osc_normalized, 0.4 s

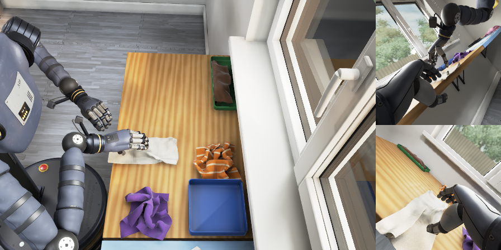R 439 -11 816, 42 16 -89, 83 32 45, 76, tips 15 2 125, 21 93 126, 4 93 125, -12 93 122, -27 93 108. L 302 97 772, 54 -54 -64, -46 45 -77, 44, tips 15 -18 124, 21 -76 125, 4 -76 125, -13 -76 121, -27 -79 110. Base. Camera 577 -668 1846, 4 59 -80, 100 0 5

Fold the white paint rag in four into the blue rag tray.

[-0.124, -0.094, -0.006, 0.115, -0.237, 0.280, -0.35, 0.004, 0.007, -0.009, 0.000, -0.022, -0.006, 0.001, -0.051, 0.000, 0.000, -0.027, 0.000, 0.001, -0.027, 0.008, 0.011, -0.014, 0.000, 0.000, 0.000, 0.000, 0.09, 0.000, 0.000, 0.000, 0.000, 0.000, 0.000, 0.000, 0.000, 0.000, 0.000, 0.000, 0.000, 0.000, 0.000, 0.000, 0.000, 0.000, 0.000]
